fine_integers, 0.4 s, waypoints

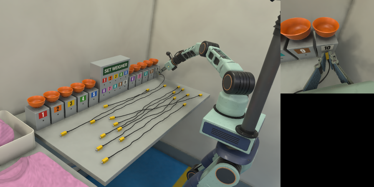R 715 -524 884, 70 -19 -69, 0 -97 26, 13. Camera -142 1078 1518, 49 -76 -42, -81 -58 11
71476,-52420,88428,26838,1381,10904,1269

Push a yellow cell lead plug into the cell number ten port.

73070,-52215,88425,26696,1368,11070,0
